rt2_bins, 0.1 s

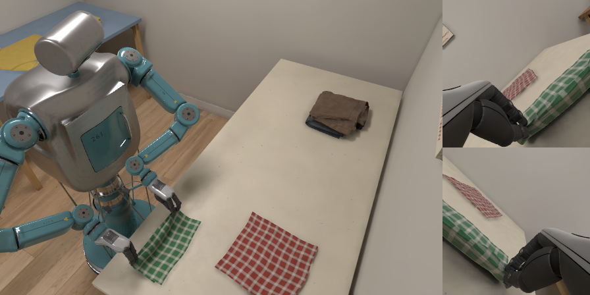R 428 -256 828, 41 0 -91, 91 -1 41, 0, tips 16 37 125, 22 50 125, 3 45 123. L 429 -29 828, 40 -1 -92, -92 1 -40, 0, tips 15 -36 125, 21 -50 125, 4 -50 125. Base. Camera 927 -537 1852, -35 61 -71, 87 50 0

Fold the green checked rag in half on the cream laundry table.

0 122 128 124 128 125 128 255 128 128 128 128 128 128 128 128 128 122 128 125 128 125 128 255 128 128 128 128 128 128 128 128 128 128 128 128
